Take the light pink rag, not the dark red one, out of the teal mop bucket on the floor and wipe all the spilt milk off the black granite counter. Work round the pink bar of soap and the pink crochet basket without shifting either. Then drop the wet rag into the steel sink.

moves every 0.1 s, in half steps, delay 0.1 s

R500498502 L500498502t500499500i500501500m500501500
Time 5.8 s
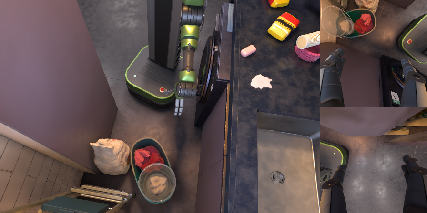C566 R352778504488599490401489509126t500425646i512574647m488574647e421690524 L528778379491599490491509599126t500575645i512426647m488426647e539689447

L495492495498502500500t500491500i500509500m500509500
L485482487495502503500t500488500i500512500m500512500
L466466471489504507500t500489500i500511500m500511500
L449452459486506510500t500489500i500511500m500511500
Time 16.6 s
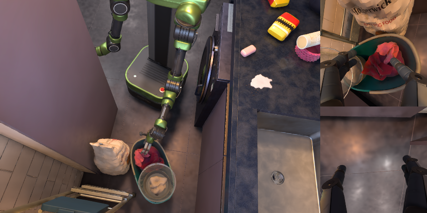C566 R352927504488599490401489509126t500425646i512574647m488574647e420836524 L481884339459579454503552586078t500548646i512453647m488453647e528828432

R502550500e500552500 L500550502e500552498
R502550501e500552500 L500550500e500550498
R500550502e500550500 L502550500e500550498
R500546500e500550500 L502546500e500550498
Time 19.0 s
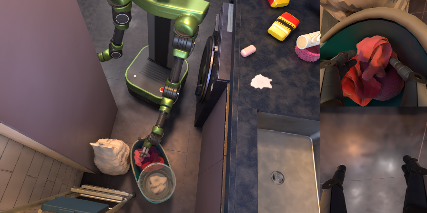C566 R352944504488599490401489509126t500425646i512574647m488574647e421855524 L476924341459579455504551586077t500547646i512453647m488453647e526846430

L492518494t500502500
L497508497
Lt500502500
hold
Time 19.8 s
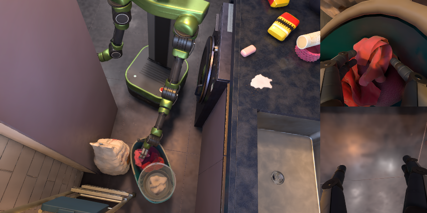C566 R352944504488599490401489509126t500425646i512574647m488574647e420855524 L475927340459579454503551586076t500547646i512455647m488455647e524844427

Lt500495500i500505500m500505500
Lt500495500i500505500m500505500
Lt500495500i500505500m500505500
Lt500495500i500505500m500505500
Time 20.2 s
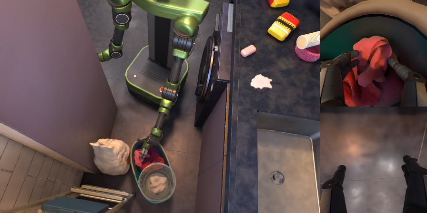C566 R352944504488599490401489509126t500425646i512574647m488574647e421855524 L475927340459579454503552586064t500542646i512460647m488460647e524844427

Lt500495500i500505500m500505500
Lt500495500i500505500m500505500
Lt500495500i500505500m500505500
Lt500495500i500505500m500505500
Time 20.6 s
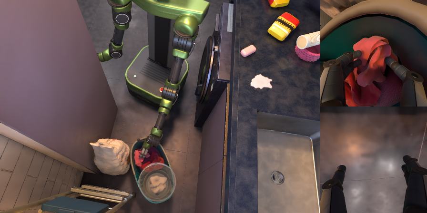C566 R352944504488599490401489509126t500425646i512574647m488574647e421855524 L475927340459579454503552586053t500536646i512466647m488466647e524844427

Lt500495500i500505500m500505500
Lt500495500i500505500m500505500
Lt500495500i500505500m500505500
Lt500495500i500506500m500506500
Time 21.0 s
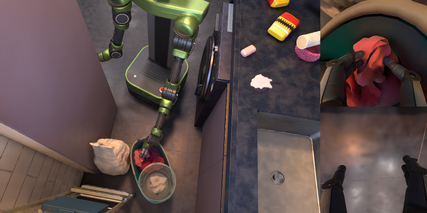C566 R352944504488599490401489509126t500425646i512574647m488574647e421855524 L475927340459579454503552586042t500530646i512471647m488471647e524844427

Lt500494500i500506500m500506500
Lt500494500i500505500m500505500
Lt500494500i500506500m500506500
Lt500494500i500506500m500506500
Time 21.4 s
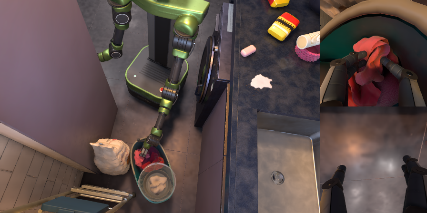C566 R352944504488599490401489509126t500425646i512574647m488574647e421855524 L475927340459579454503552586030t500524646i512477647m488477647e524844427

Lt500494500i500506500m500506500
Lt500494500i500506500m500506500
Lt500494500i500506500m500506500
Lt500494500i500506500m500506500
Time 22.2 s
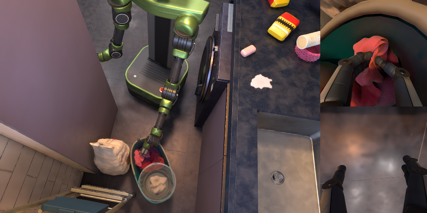C566 R352944504488599490401489509126t500425646i512574647m488574647e421855524 L475927340459579454503552586003t500510646i512490647m488490647e524844427

Lt500494499i500506499m500507499
Lt500493499i500507499m500507499
Lt500496498i500503498m500504498
Lt500486493i500511495m500512495
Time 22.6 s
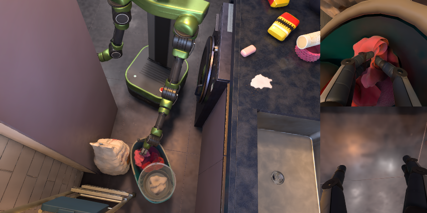C566 R352944504488599490401489509126t500425646i512574647m488574647e421855524 L475927340459579454503552586000t500509647i512493648m488493648e524844427

Lt500476486i500519490m500520490
Lt500470481i500525487m500525486
hold
L500496500m500524487
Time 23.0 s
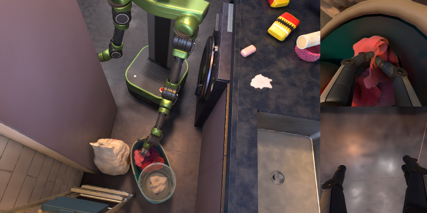C566 R352944504488599490401489509126t500425646i512574647m488574647e421855524 L475927340459579454503552586000t500508646i512493647m488494648e524844427

L500486500
L500474502
L502462501
L503454503
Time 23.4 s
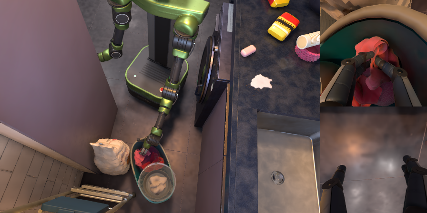C566 R352944504488599490401489509126t500425646i512574647m488574647e421855524 L475924340459579454503552586000t500507646i512493647m488494647e524845427

L509440510
L514424515
L519412520
L520408522
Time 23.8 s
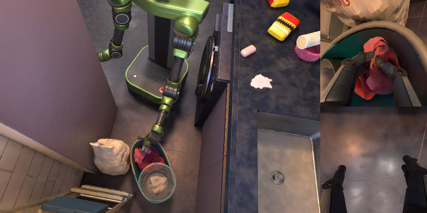C566 R352944504488599490401489509126t500425646i512574647m488574647e421855524 L476913342459579454503552586000t500507646i512493647m488494647e526847432

L517422520
L514440513
L508466506
hold
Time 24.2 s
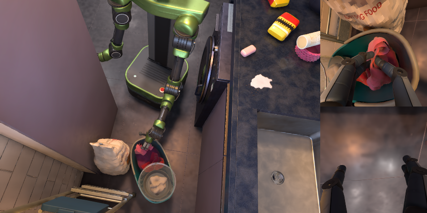C566 R352944504488599490401489509126t500425646i512574647m488574647e420855524 L479900345459579454503552586000t500507646i512493647m488494647e528850437

L500496502
hold
hold
hold
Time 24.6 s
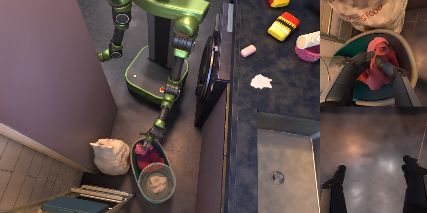C566 R352944504488599490401489509126t500425646i512574647m488574647e420855524 L479899345459579454503552586000t500507646i512493647m488494647e529850437

hold
hold
L500498498
hold
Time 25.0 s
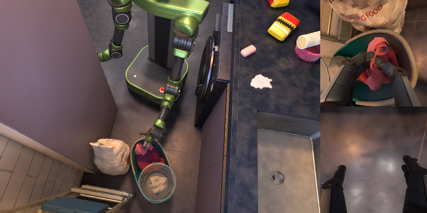C566 R352944504488599490401489509126t500425646i512574647m488574647e420855524 L479899345459579454503552586000t500507646i512493647m488494647e529850437

hold
hold
hold
hold
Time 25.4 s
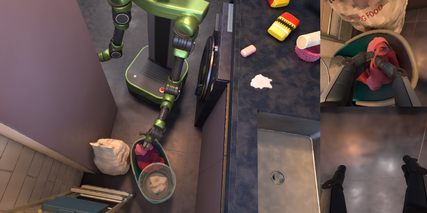C566 R352944504488599490401489509126t500425646i512574647m488574647e420855524 L479899345459579454503552586000t500507646i512493647m488494647e529850437

hold
hold
L500500502
hold
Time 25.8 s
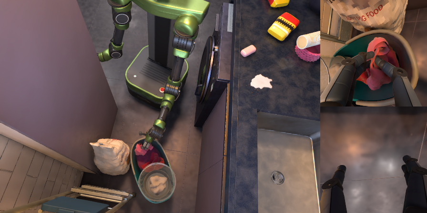C566 R352944504488599490401489509126t500425646i512574647m488574647e420855524 L479899345459579454503552586000t500507646i512493647m488494647e529850437

hold
L500498500
hold
hold
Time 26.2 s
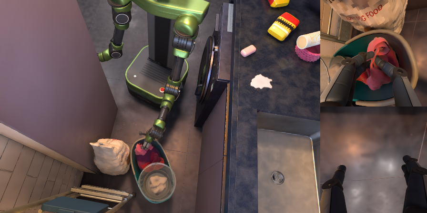C566 R352944504488599490401489509126t500425646i512574647m488574647e420855524 L479899345459579454503552586000t500507646i512493647m488494647e529850437

hold
R500494500 L500492502
R500484500e500486500 L500484502e500486500
R500472502e500474500 L500472500e500472500
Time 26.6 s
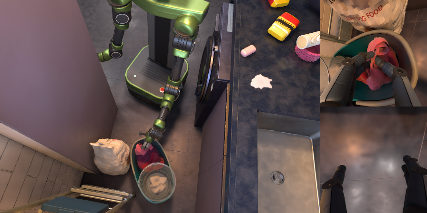C566 R352944504488599490401489509126t500425646i512574647m488574647e421855524 L479899345459579454503552586000t500507646i512493647m488494647e529850437

R500462502e498460500 L500462500e500460498
R500454500e500454500 L502454500e500454498
R500444500e502452500 L502444500e500450498
R500438500e504450501 L502438500e500448498
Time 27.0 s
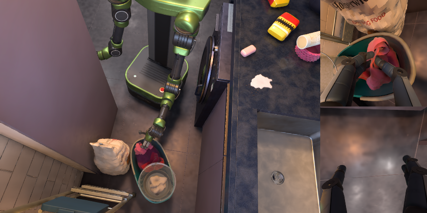C566 R352937504488599490401489509126t500425646i512574647m488574647e421850524 L479892345459579454503552586000t500507646i512493647m488494647e528844437

R502438500e504450501 L500438500e500448498
R502444500e502450500 L500444502e500448498
R500448500e500450500 L500448502e500448500
R500448500e498450500 L500448502e500450500
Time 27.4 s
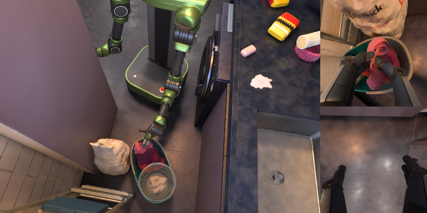C566 R352926504488599490401489509126t500425646i512574647m488574647e421841524 L479882345459579454503552586000t500507646i512493647m488494647e528835437

R500450500e498450500 L500450500e500450498
R500448500e500450500 L500450500e500450498
R500450500e498450500 L500450500e500450498
R500452500e498450500 L502450500e500450498
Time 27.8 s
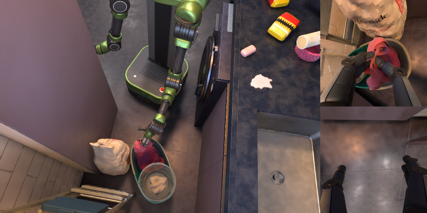C566 R352917504488599490401489509126t500425646i512574647m488574647e421832524 L479873345459579454503552586000t500507646i512493647m488494647e528826437

R500452502e498450500 L502452501e500450500
R500450502e498450500 L502450501e500450500
R500448502e498450500 L500450502e500450500
R500448500e500450500 L500446500e500448498
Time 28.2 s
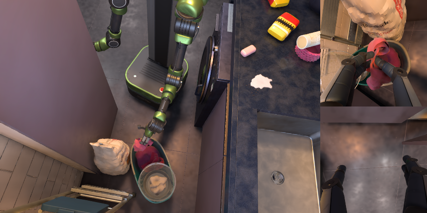C566 R352909504488599490401489509126t500425646i512574647m488574647e421823524 L479864345459579454503552586000t500507646i512493647m488494647e529818437

R500450500e500450500 L500450500e500448498
R500448500e500450500 L500448500e500448498
R500450500e498450500 L500452502e500450498
R500450500e500450500 L500450502e500450498
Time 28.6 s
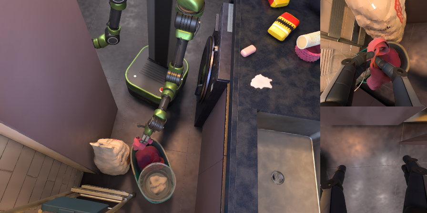C566 R352900504488599490401489509126t500425646i512574647m488574647e421814524 L479855345459579454503552586000t500507646i512493647m488494647e529809437

R502450500e500450500 L502450501e500450498
R502448500e500450500 L502448500e500448498
R502448500e500448500 L502446500e500448498
R500448502e498448500 L500448500e500448498
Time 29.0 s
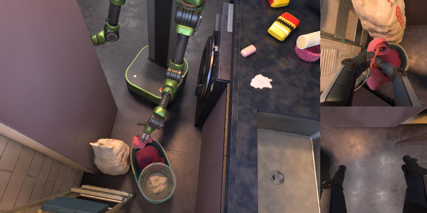C566 R352891504488599490401489509126t500425646i512574647m488574647e421806524 L479846345459579454503552586000t500507646i512493647m488494647e529800437

R500448502e498448500 L500448502e500448498
R500448502e498448500 L500448502e500448498
R500452500e498448499 L500450502e500448498
R500458500e496448499 L502458500e500448498
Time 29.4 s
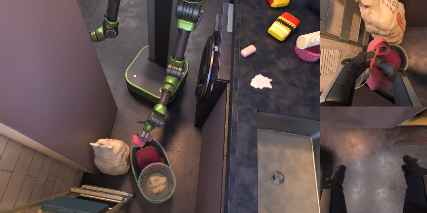C566 R352882504488599490401489509126t500425646i512574647m488574647e421796524 L479837345459579454503552586000t500507646i512493647m488494647e529791437

R500466500e494454499 L502468500e500456498
R502478500e496470499 L502478500e500470498
R502488500 L500488502
hold
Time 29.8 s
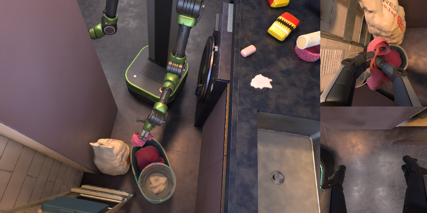C566 R352877504488599490401489509126t500425646i512574647m488574647e421788524 L479832345459579454503552586000t500507646i512493647m488494647e529783437

hold
hold
hold
R500498502
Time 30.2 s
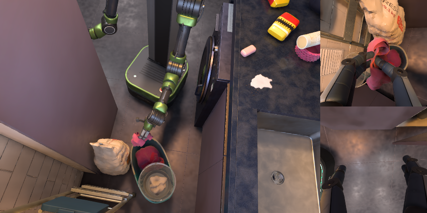C566 R352877504488599490401489509126t500425646i512574647m488574647e421788524 L479832345459579454503552586000t500507646i512493647m488494647e529783437

hold
hold
R500496500 L502496500
R500490500e500492500 L502490500e500490498
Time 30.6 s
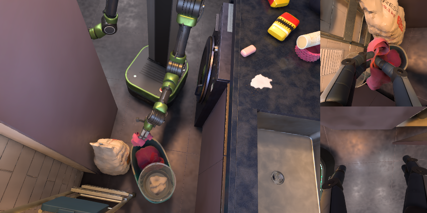C566 R352877504488599490401489509126t500425646i512574647m488574647e421788524 L479832345459579454503552586000t500507646i512493647m488494647e529783437

R500480500e500480500 L502480500e500480498
R500468502e498468500 L500468502e500468498
R500458502e498458500 L500460502e500458498
R500450502e500452500 L500450502e500452498
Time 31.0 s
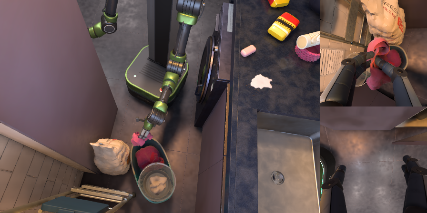C566 R352873504488599490401489509126t500425646i512574647m488574647e421786524 L479828345459579454503552586000t500507646i512493647m488494647e529780437

R502442500e502450500 L500442502e500448498
R502436500e504450501 L502436500e500448498
R502438500e502450500 L502440500e500448498
R500444500e500450500 L502444500e500448498
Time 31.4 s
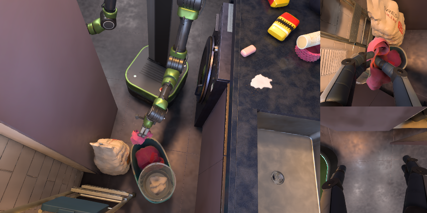C566 R352863504488599490401489509126t500425646i512574647m488574647e421777524 L479818345459579454503552586000t500507646i512493647m488494647e529771437

R500448500e498450500 L500448502e500448498
R500448500e498450500 L500446502e500448498
R500446502e500450500 L500446502e500448498
R500448502e500450500 L502448501e500448498
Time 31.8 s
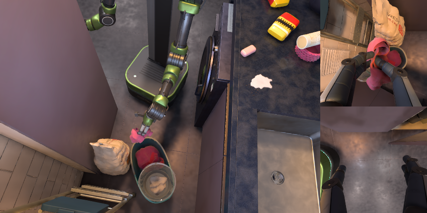C566 R352853504488599490401489509126t500425646i512574647m488574647e421768524 L479809345459579454503552586000t500507646i512493647m488494647e529763437

R500450502e498450500 L502452501e500448498
R500450500e498450500 L502450501e500448498
R500450500e498450499 L500450500e500448498
R502450500e498450500 L500450500e500448498
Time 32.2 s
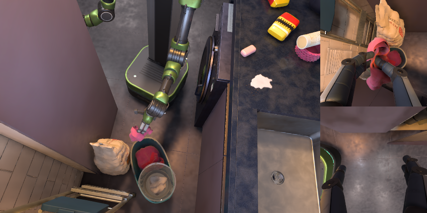C566 R352845504488599490401489509126t500425646i512574647m488574647e421759524 L479800345459579454503552586000t500507646i512493647m488494647e529754437

R502448501e500450500 L500448502e500448498
R502450501e500448500 L502448501e500448498
R500448502e498448500 L502446501e500448498
R500448500e498448500 L502446501e500448498
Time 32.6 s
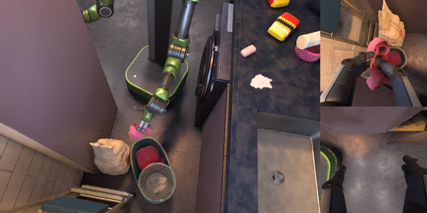C566 R352836504488599490401489509126t500425646i512574647m488574647e421750524 L479791345459579454503552586000t500507646i512493647m488494647e529745437

R500446500e498448500 L500446502e500448498
R502446500e500448500 L500448502e500448498
R502446501e500448500 L500448502e500448498
R502450501e498448500 L502450500e500448498
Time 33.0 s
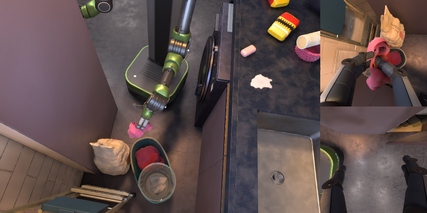C566 R352827504488599490401489509126t500425646i512574647m488574647e421741524 L479782345459579454503552586000t500507646i512493647m488494647e529736437

R500448502e498448500 L502448500e500448498
R500448500e498448499 L502446500e500448498
R500446500e498448500 L502446501e500448498
R500450500e498448499 L500448502e500448498
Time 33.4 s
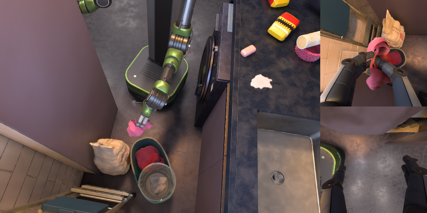C566 R352818504488599490401489509126t500425646i512574647m488574647e421732524 L479773345459579454503552586000t500507646i512493647m488494647e529726437

R502454501e496448499 L500456502e500448498
R502464501e494450499 L500464502e500452498
R502474501e496464499 L502474501e500464498
hold
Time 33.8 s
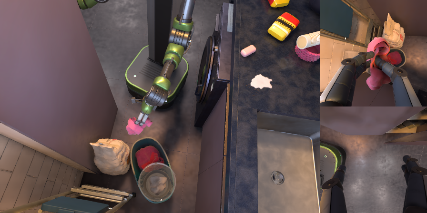C566 R352810504488599490401489509126t500425646i512574647m488574647e421723524 L479765345459579454503552586000t500507646i512493647m488494647e529717437

hold
hold
hold
hold
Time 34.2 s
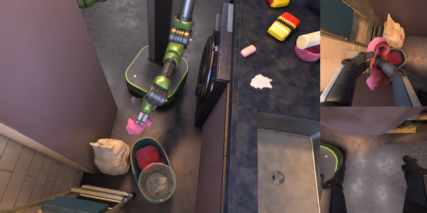C566 R352809504488599490401489509126t500425646i512574647m488574647e421721524 L479765345459579454503552586000t500507646i512493647m488494647e529715437

hold
hold
L511490503500494502500
L524482506501488506500
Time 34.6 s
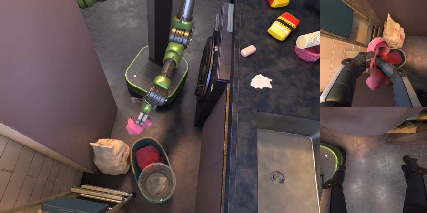C566 R352809504488599490401489509126t500425646i512574647m488574647e421721524 L479764345459579454503552586000t500507646i512493647m488494647e529715437

L544472510502478510500
L557464513503470514500
L567456514502462516500
L572454515502458516500
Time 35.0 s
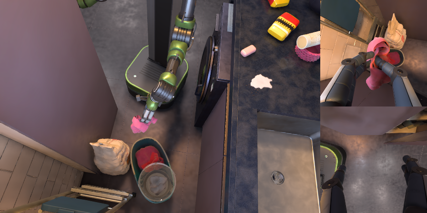C566 R352809504488599490401489509126t500425646i512574647m488574647e421721524 L487760346461577450488550586000t500507646i512493647m488494647e532717441

L574452515504458516500
L574452515504458517500
L574450515504458517500t500471482
L574452515504458517500
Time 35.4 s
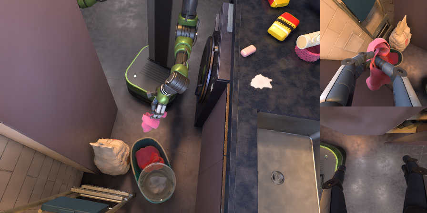C566 R352809504488599490401489509126t500425646i512574647m488574647e421721524 L500751348468575442461545580000t500507646i512493647m488494647e537720449

L574452515504458517500
L574452515502458518500
L574452517502456518500
L574452517504456516500
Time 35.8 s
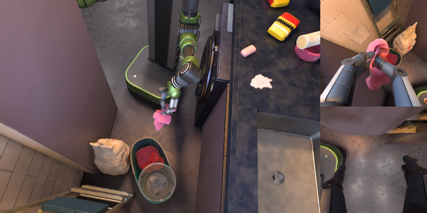C566 R352809504488599490401489509126t500425646i512574647m488574647e421721524 L513743351475573436437538568000t500507646i512493648m488494647e540722455

L574450515504458516500
L574450515504458516500
L574452515502458518500
L574452515502458518500
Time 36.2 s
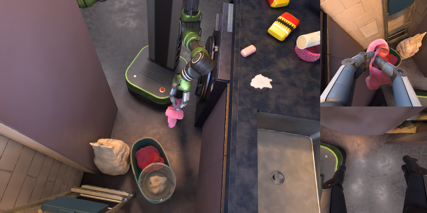C566 R352809504488599490401489509126t500425646i512574647m488574647e421721524 L526734353486573433418529550000t500507646i512494648m488494647e542723460

L576452514504458517500
L574452515504458517500
L574452515504456516500
L574452515504456516500
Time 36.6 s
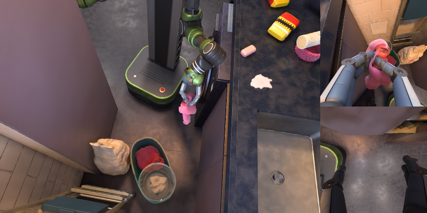C566 R352809504488599490401489509126t500425646i512574647m488574647e421721524 L539726355495574432406519527000t500507646i512494648m488494647e543723462

L574452515504456516500
L576452514502458518500
L576452516502458518500
L576454516504458516500
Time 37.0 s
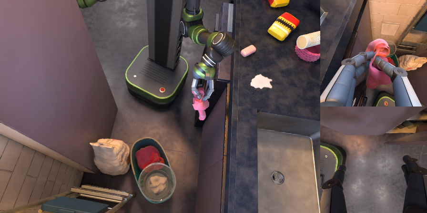C566 R352809504488599490401489509126t500425646i512574647m488574647e421721524 L553718358505575434400508502000t500507646i512494647m488494647e545723462

L572456515503456514500
L570456516501456512500
L565460515499456511500
L562464516496454509500
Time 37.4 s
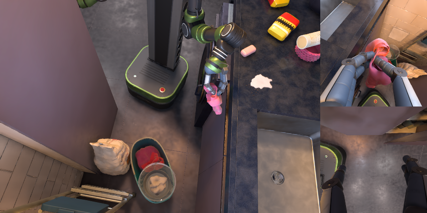C566 R352809504488599490401489509126t500425646i512574647m488574647e421721524 L565710360515577438403499475000t500507646i512494647m488494647e547722460

R500498502 L557466515496454507500
L558466517495454505500
L557466515495454505500
L559466514495454505500
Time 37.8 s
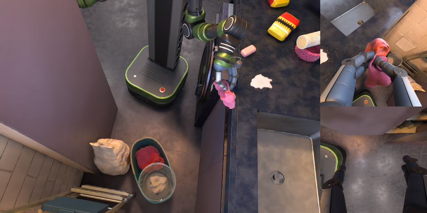C566 R352809504488599490401489509126t500425646i512574647m488574647e421721524 L576704363528577442414494450000t500507646i512494647m488494648e548722459

L557468515495456505500
L553470514495460505500
L542476512497468505500
L531482511499476502500
